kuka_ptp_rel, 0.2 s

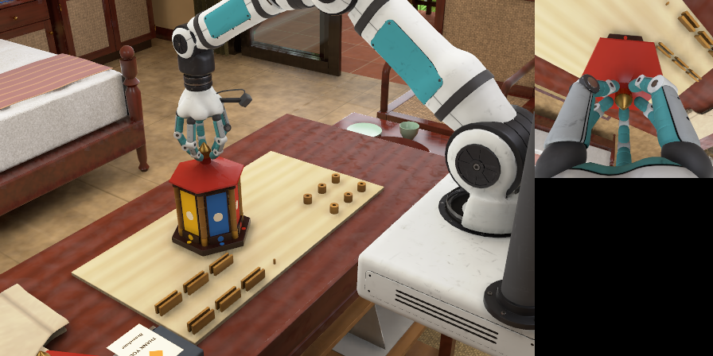R joints 3 46 74 0 61 -74, 694 -37 233, 0 0 -100, 34 94 0, 34, tips 0 -25 146, 24 -8 146, 15 21 147, -15 21 146, -24 -8 147. Torso joints 708. Base. Camera -240 875 875, 56 -67 -49, -78 -62 -4

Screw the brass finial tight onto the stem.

GRIP(24.9)
SET_thumb({thumb_x 0.0, thumb_y 3.0, thumb_z 0.0})
SET_index({index_x -4.3, index_y 1.1, index_z 0.9})
SET_middle({middle_x -2.0, middle_y -3.0, middle_z 0.0})
SET_ring({ring_x 2.0, ring_y -3.0, ring_z 0.0})
SET_little({little_x 3.0, little_y 1.0, little_z 0.0})
